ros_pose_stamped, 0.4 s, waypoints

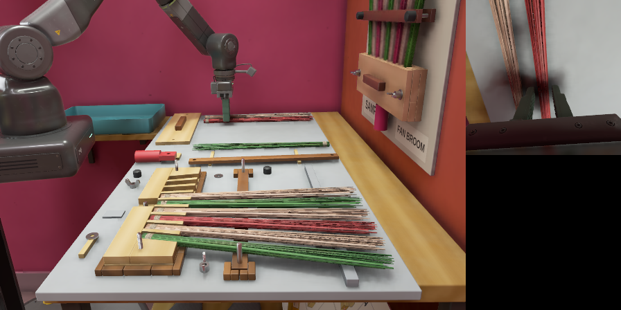R 563 257 37, 0 0 -100, -19 -98 0, 28. Base. Camera 406 -969 349, 13 93 -34, 99 -15 -4
pose: {position: {x: 0.5630, y: 0.2568, z: 0.0368}, orientation: {x: 0.995, y: -0.097, z: 0.001, w: 0.000}}
gripper: {position: 0.0276}
base: {forward: 0.0000, left: 0.0000, turn_left: 0.000}

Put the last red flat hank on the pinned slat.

pose: {position: {x: 0.5630, y: 0.2566, z: 0.0388}, orientation: {x: 0.995, y: -0.097, z: 0.001, w: 0.000}}
gripper: {position: 0.0000}
base: {forward: 0.0000, left: -0.0001, turn_left: 0.000}
